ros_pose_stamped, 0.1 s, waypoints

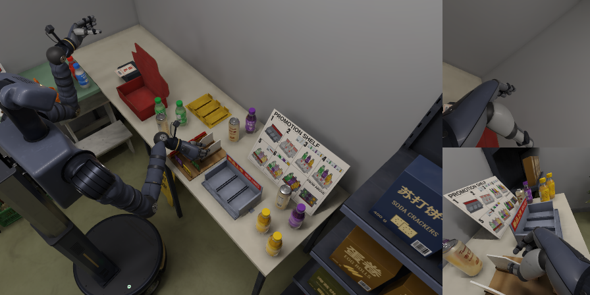R 577 -247 94, 80 -16 -57, -20 -98 0, 9, tips 15 29 125, 15 64 125, 6 44 74, -10 40 66, -22 39 60. L 546 331 543, 92 -40 5, -40 -92 -1, 96, tips 15 12 123, 21 -106 124, 4 -106 125, -13 -107 122, -28 -104 102. Base. Camera -70 -867 1272, 47 38 -80, 62 -78 -1
right_pose: {position: {x: 0.5774, y: -0.2468, z: 0.0938}, orientation: {x: 0.883, y: -0.087, z: 0.459, w: 0.048}}
right_gripper: {position: 0.0093}
right_thumb: {thumb_x: 0.0147, thumb_y: 0.0294, thumb_z: 0.1246}
right_index: {index_x: 0.0151, index_y: 0.0637, index_z: 0.1254}
right_middle: {middle_x: 0.0061, middle_y: 0.0438, middle_z: 0.0742}
right_ring: {ring_x: -0.0100, ring_y: 0.0402, ring_z: 0.0662}
right_little: {little_x: -0.0216, little_y: 0.0388, little_z: 0.0598}
left_pose: {position: {x: 0.5465, y: 0.3313, z: 0.5434}, orientation: {x: 0.674, y: -0.143, z: 0.710, w: 0.145}}
left_gripper: {position: 0.0960}
left_thumb: {thumb_x: 0.0150, thumb_y: 0.0120, thumb_z: 0.1231}
left_index: {index_x: 0.0211, index_y: -0.1056, index_z: 0.1242}
left_middle: {middle_x: 0.0040, middle_y: -0.1062, middle_z: 0.1253}
left_ring: {ring_x: -0.0126, ring_y: -0.1069, ring_z: 0.1215}
left_little: {little_x: -0.0282, little_y: -0.1044, little_z: 0.1022}
base: {forward: 0.0000, left: 0.0000, turn_left: 0.000}

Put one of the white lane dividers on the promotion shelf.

right_pose: {position: {x: 0.5802, y: -0.2478, z: 0.0923}, orientation: {x: 0.883, y: -0.083, z: 0.459, w: 0.050}}
right_gripper: {position: 0.0097}
right_thumb: {thumb_x: 0.0148, thumb_y: 0.0293, thumb_z: 0.1246}
right_index: {index_x: 0.0147, index_y: 0.0643, index_z: 0.1253}
right_middle: {middle_x: 0.0060, middle_y: 0.0438, middle_z: 0.0737}
right_ring: {ring_x: -0.0102, ring_y: 0.0399, ring_z: 0.0661}
right_little: {little_x: -0.0214, little_y: 0.0388, little_z: 0.0599}
left_pose: {position: {x: 0.5465, y: 0.3310, z: 0.5434}, orientation: {x: 0.674, y: -0.143, z: 0.710, w: 0.145}}
base: {forward: 0.0000, left: 0.0000, turn_left: 0.001}
